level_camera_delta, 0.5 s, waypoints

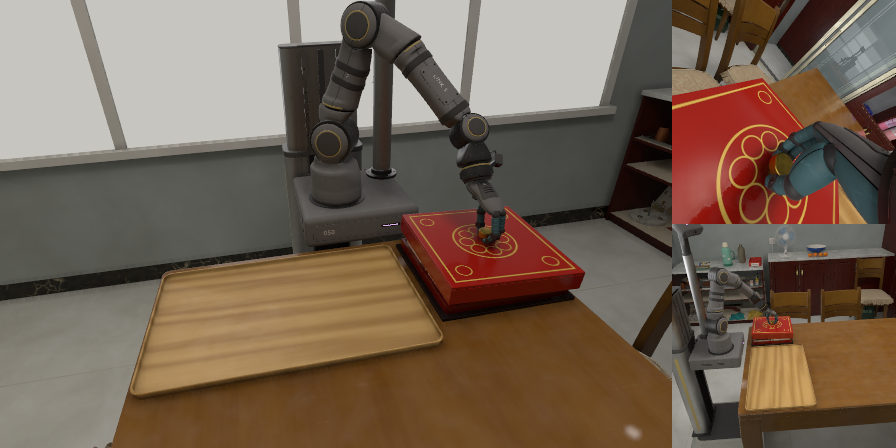R 296 442 741, -4 100 3, 26 4 -97, 17, tips 13 23 104, 21 53 105, 6 52 105. Base. Camera 1324, -2 48 88, 100 4 0

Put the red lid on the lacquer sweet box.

R495507503501500501485t502518495i498491497m499492497 B500500500
